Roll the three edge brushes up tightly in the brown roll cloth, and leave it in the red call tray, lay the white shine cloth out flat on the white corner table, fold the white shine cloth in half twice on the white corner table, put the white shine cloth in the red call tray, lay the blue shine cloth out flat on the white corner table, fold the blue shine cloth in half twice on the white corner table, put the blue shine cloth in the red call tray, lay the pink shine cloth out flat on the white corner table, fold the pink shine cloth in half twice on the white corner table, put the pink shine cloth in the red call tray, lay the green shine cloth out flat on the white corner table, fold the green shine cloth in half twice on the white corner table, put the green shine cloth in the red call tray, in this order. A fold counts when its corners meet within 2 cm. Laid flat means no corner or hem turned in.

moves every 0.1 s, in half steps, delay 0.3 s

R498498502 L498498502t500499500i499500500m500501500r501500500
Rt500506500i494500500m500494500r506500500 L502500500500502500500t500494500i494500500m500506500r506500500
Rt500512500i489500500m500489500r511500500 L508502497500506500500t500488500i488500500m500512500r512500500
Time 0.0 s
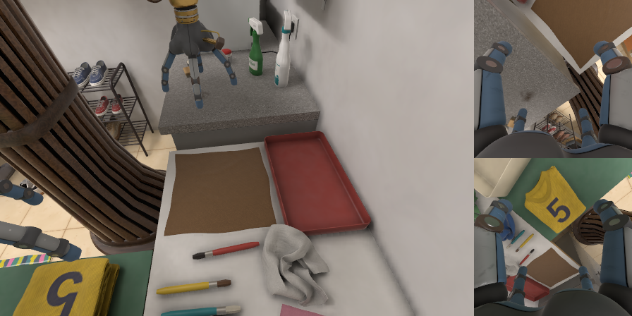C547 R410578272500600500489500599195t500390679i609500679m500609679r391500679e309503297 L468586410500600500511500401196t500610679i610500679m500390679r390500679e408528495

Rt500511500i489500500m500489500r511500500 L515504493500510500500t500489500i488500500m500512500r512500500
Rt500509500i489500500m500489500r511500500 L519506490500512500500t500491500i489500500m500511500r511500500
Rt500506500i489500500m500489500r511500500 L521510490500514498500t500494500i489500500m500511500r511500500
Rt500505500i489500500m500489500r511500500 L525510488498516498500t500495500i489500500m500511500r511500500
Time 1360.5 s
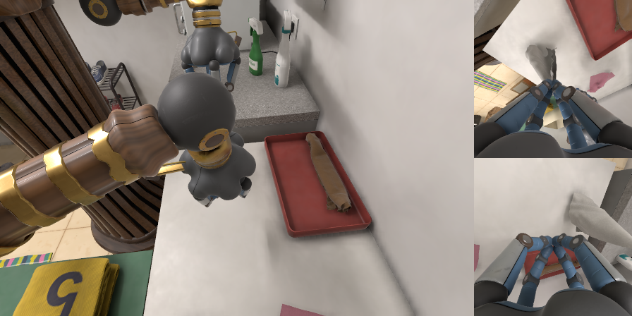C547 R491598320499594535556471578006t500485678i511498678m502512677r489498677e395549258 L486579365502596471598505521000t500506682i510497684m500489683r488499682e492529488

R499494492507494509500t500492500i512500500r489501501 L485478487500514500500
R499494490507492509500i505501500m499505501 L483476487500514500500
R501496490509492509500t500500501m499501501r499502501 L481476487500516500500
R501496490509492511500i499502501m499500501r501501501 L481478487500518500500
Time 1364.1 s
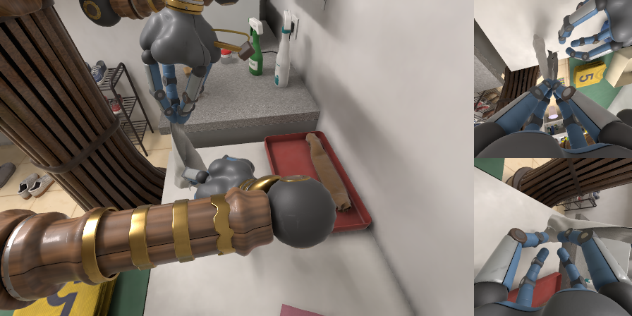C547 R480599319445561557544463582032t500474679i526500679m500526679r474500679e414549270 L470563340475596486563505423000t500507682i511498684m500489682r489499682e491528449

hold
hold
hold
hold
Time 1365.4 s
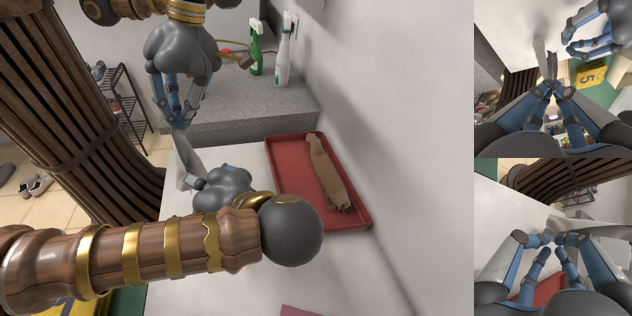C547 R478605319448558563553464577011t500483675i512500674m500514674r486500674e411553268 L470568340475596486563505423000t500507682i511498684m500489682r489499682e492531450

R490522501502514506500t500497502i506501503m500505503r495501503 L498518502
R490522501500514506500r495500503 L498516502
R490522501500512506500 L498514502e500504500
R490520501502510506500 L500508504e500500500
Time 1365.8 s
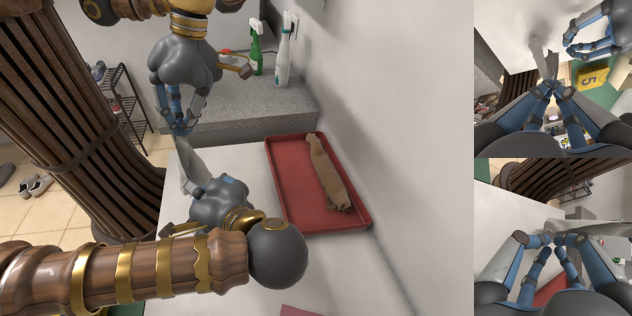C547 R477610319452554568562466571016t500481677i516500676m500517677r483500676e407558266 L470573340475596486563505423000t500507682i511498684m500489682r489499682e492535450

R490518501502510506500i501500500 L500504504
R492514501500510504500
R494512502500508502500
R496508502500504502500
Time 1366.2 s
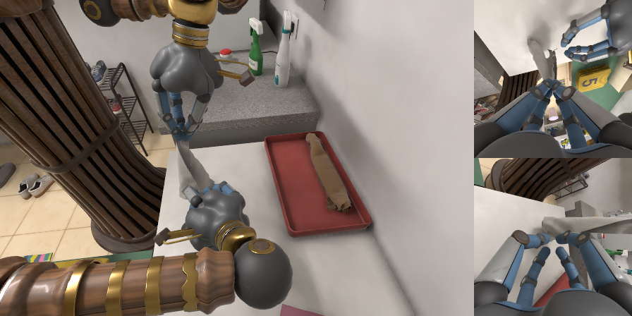C547 R475615319455551573569468565024t500478679i521500679m500521679r479500679e403562264 L470576340475596486563505423000t500507682i511498684m500489682r489499682e492535451

R496504502500502502500 L498498504
hold
hold
R498498502
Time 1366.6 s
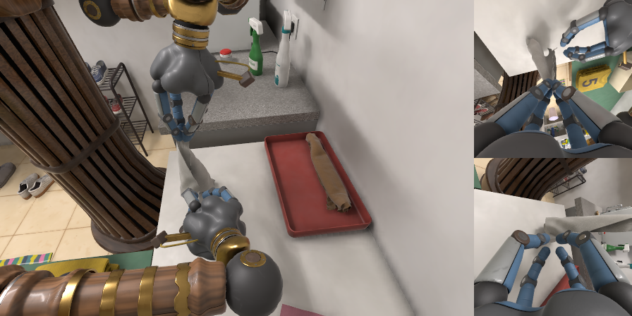C547 R474617319457550575572469562024t500478679i522500679m500521679r478500679e401564263 L470576340475596486563505423000t500507682i511498684m500489682r489499682e492535451

hold
hold
hold
hold
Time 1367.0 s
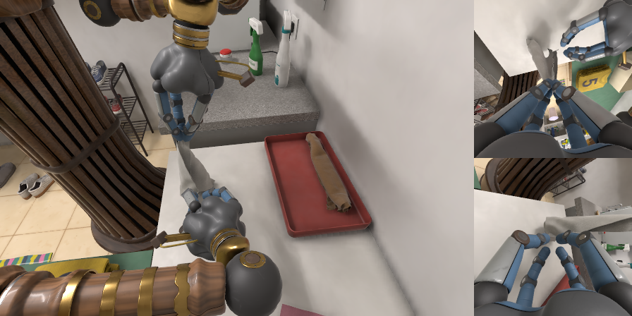C547 R474617319457550575572469562024t500478679i522500679m500521679r478500679e401564263 L470576340475596485563505423000t500507682i511498684m500489682r489499682e492535451

hold
hold
hold
hold
hold
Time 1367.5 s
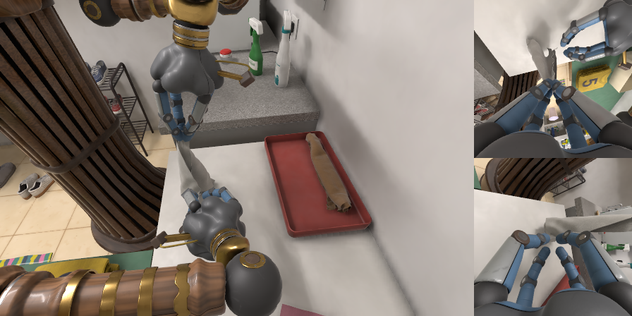C547 R474617319457550575572469562024t500478679i522500679m500521679r478500679e401564263 L470576340475596486563505423000t500507682i511498684m500489682r489499682e492535451

hold
hold
R496502506
R495504510e506500506
R493508513
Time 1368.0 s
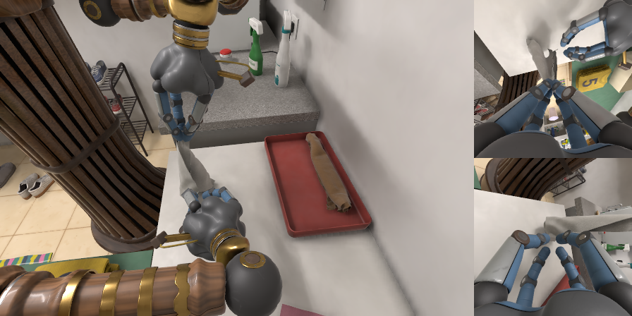C547 R474617319457550575572469562024t500478679i522500679m500521679r478500679e401564263 L470576340475596486563505423000t500507682i511498684m500489682r489499682e492535451

R493510515
R493512517
R493510517500502500500
R493508517
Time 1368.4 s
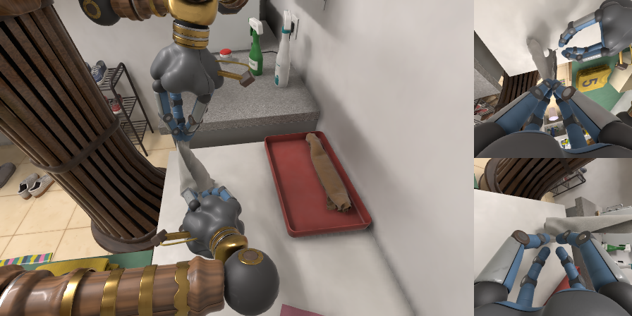C547 R473619321457550575572469562024t500478679i522500679m500521679r478500679e401565263 L470576340475596486563505423000t500507682i511498684m500489682r489499682e492535451

R491506515t500501500i499500500m500499500r501500500
R493504515
R493504515
R493502513
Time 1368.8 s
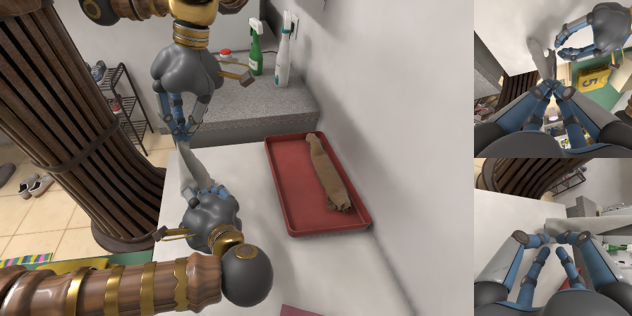C547 R472621324457550575573469561024t500478679i522500679m500521679r478500679e399566263 L470576340475596486563505423000t500507682i511498684m500489682r489499682e492535451

R493502513
R493502511
R493500511
R495500508e510496503
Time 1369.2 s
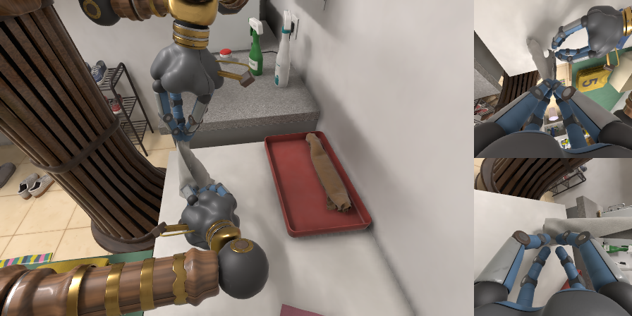C547 R471623326457550575573469561022t500479679i521500679m500521679r479500679e398568263 L470576340475596486563505423000t500507682i511498684m500489682r489499682e492535451

R496500506e510494503
R498498504e510502505
hold
hold
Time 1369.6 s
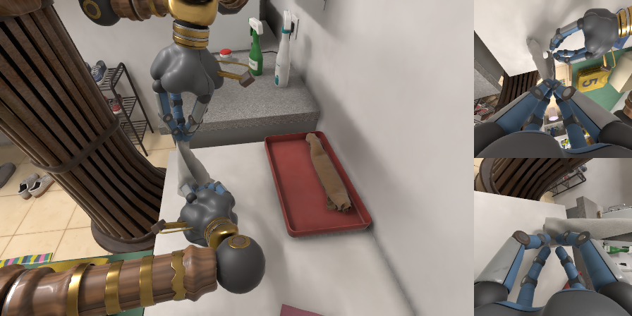C547 R470623328457550575573469561022t500479679i521500679m500521679r479500679e398567262 L470576340475596486563505423000t500507682i511498684m500489682r489499682e492535451

Rt500503500i497500500m500497500r503500500
Rt500506500i495500500m500495500r505500500
R498498504i495500500m500494500r505500500
Rt500506500i495500500m500494500r505500500
Rt500506500i495500500m500494500r505500500
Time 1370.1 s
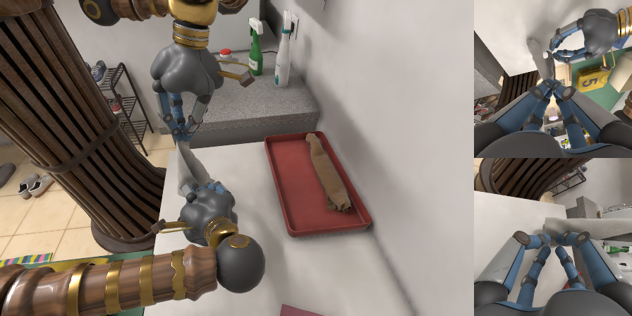C547 R470623328457550575573469561017t500482679i519500679m500519679r481500679e398567262 L470576340475596486563505423000t500507682i511498684m500489682r489499682e492535451

Rt500506500i494500500m500494500r505500500
Rt500506499i494500499m500494499r506500499
Rt500507499i493500499m500492500r506500499
Rt500508499i492500500m500491500r507500499
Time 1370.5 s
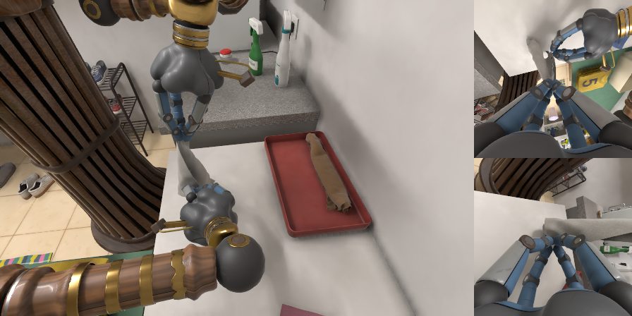C547 R470623328458550575573469561004t500488680i514500680m500512680r486500680e398567262 L470576340475596486563505423000t500507682i511498684m500489682r489499682e492535451

Rt500509499i491500500m500490499r509500500
Ri489500498r510500499
Rm500491496r511499497
R496500504t500516492i479499489m500478489r519499488
